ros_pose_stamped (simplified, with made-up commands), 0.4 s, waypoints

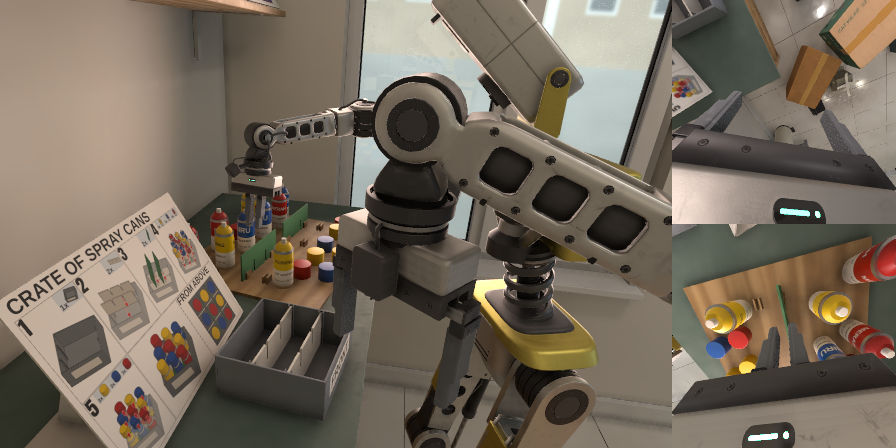R 526 -315 142, 8 15 -99, 89 -46 0, 14. L 386 394 309, 0 0 -100, -57 82 0, 110. Base. Camera 496 709 566, -15 -91 -38, -99 14 6
right_pose: {position: {x: 0.5256, y: -0.3145, z: 0.1421}, orientation: {x: -0.850, y: -0.519, z: -0.073, w: 0.044}}
right_gripper: {position: 0.0137}
left_pose: {position: {x: 0.3858, y: 0.3944, z: 0.3086}, orientation: {x: -0.296, y: 0.955, z: 0.000, w: 0.001}}
left_gripper: {position: 0.1100}
base: {forward: 0.0000, left: 0.0000, turn_left: 0.000}

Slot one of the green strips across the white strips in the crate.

right_pose: {position: {x: 0.5140, y: -0.3376, z: 0.0802}, orientation: {x: -0.855, y: -0.518, z: -0.003, w: -0.001}}
left_pose: {position: {x: 0.3859, y: 0.3944, z: 0.3083}, orientation: {x: -0.296, y: 0.955, z: 0.000, w: 0.001}}
